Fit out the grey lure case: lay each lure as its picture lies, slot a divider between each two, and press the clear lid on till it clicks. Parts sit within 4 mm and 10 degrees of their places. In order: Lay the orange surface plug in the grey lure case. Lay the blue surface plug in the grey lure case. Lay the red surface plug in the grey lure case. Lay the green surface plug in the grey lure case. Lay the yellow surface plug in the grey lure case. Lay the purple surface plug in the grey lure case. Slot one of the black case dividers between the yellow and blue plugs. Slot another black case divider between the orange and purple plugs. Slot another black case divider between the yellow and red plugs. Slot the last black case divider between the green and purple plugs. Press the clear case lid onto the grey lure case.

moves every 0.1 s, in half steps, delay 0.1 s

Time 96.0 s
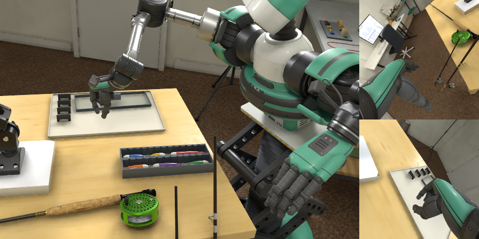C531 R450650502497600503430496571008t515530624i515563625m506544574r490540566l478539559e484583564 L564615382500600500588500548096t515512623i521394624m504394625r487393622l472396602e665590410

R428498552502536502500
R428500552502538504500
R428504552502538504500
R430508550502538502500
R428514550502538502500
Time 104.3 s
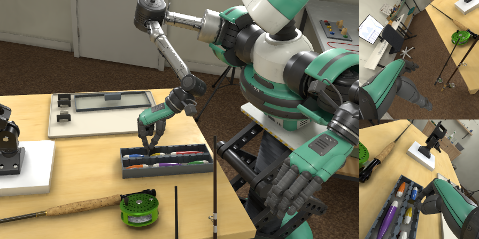C531 R491659474494600495401494490000t515540625i516553626m506545565r490543557l478541552e483584551 L564615382500600500588500548096t515512623i521394624m504394625r487393622l472396602e665590410

hold
R500504500
R500508500
R500512500
R500512500
R500512500
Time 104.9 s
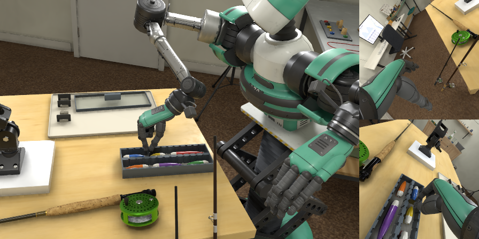C531 R491661474494600495401494490000t515540625i516553626m506545565r490543557l478541552e483585550 L564615382500600500588500548096t515512623i521394624m504394625r487393622l472396602e665590410

R500510500
R500506500
hold
hold
R500492500
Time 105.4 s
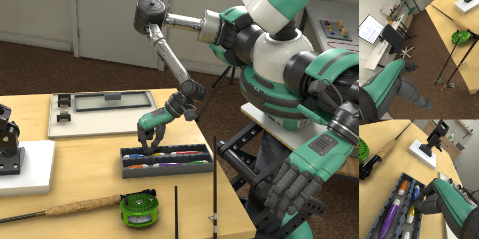C531 R492663474494600495401494490000t515540625i516553626m506545565r490543557l478541552e483586550 L564615382500600500588500548096t515512623i521394624m504394625r487393622l472396602e665590410

R500482500
R500472500
R500468500
R500470500
R500476500
